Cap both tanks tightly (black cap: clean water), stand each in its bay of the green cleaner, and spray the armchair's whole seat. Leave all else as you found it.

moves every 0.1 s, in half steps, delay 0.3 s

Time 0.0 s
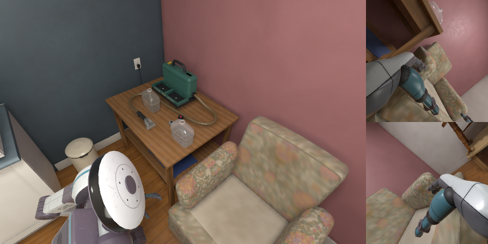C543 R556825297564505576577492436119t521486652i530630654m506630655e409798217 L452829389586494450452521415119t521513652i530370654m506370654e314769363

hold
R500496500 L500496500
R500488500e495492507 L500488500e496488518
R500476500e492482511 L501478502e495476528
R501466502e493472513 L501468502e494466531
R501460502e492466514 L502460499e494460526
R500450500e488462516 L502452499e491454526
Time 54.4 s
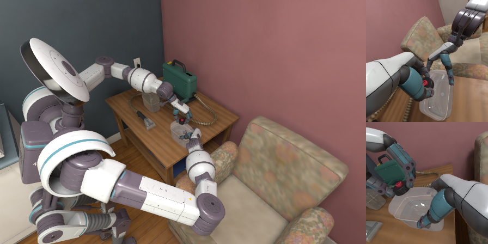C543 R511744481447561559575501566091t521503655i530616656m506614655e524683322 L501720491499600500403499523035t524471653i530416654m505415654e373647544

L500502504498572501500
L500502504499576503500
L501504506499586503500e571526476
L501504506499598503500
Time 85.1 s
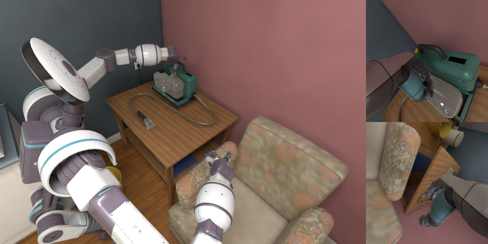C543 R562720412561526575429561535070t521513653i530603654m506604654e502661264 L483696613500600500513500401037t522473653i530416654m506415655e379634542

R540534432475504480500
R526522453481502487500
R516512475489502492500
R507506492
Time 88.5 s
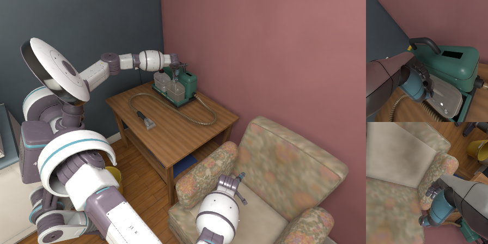C543 R577733389569531566450586512070t521513653i530603654m506604654e500657261 L486710615500600501512501401037t522473653i530416654m506415655e384640541

Li500499500m500499500
Lt500500499m500499500
Lt500502500i500498500m500497500
Lt500505500i500493500m500492500
Lt500508501i500489500m500490500
Lt500508500i500488500m500490499
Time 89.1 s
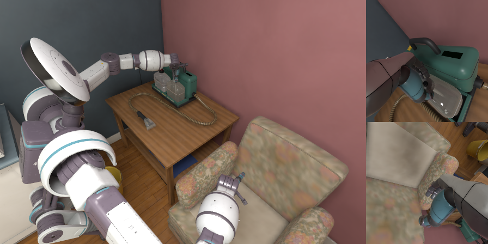C543 R577733389569531566450586512070t521513653i530603654m506604654e500657261 L486710615500600501512501401042t522476653i530414655m505413655e384640541

Lt500505500
Lt500502500
hold
hold
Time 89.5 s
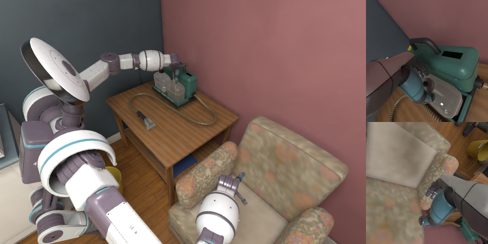C543 R577733389569531566450586512070t521513653i530603654m506604654e500657261 L486710615500600501512501401062t521484653i530401655m505401654e384640541

Lt500499500
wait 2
L500498500
L500494500
L500478500
L500458500
L500440500
L500434500e497466499
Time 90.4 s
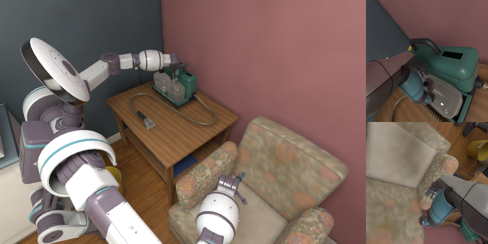C543 R577733389569531566450586512070t521513653i530603654m506604654e500657261 L486709615500600501512501401064t521485653i530399655m505400654e384640541

L500450500
L500472500
L500492500
hold
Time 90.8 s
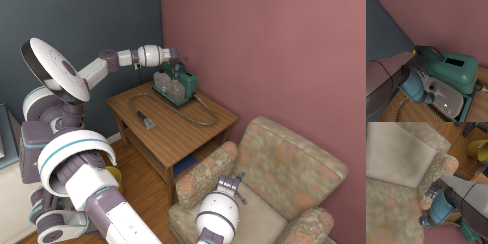C543 R577733389569531566450586512070t521513653i530603654m506604654e500657261 L486696615500600502512502401064t521485653i530399655m505400654e383634541

hold
hold
Lt510492500i500491500m500509500
Lt516481501i499494501m500509503
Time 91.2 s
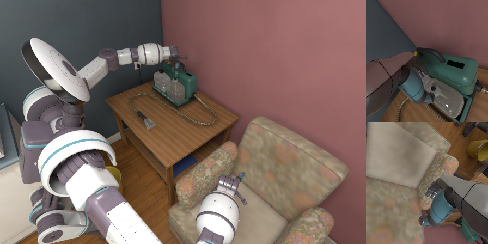C543 R577733389569531566450586512070t521513653i530603654m506604654e500657261 L486695616500600501512501401064t521485653i530399655m505400654e383633541

Lt515474498i500487500m500518495
Lt513466490i500489499m501518494
Lt510465485i500489499m501517493
Lt507467482i500492500m501516492
Lt504470478i500495500m501516491
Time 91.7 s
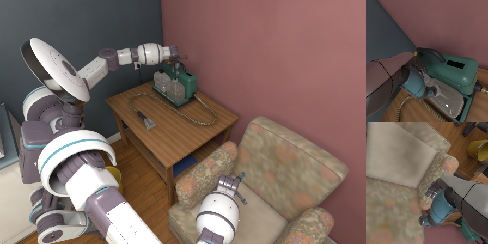C543 R577733389569531566450586512070t521513653i530603654m506604654e500657261 L486695615500600501512501401046t536467654i530390655m505411654e383633541

Lt501474477i500494499m501515490
Lt500479480i501493498m500514489
Lt499484486m500513489
Li500496499m500512488
